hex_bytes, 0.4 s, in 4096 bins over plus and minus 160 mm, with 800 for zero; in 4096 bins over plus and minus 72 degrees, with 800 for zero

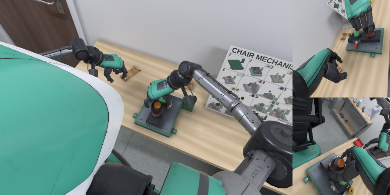R 38 716 422, 0 100 0, -100 0 -4, 40, tips 15 9 124, 15 85 125, 6 44 73, -10 41 63, -22 40 57. L -130 702 549, 1 100 0, -93 0 -36, 21, tips 15 -21 124, 15 -72 125, 6 -44 75, -10 -40 66, -21 -39 60. Base. Camera 1664, -1 84 54, 100 1 0

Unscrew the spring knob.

80B7F380C805806C4D9368008008008008008008008008008008048127F680180F800800800800800800C64800800800800800800800800800800800800800800800800800800
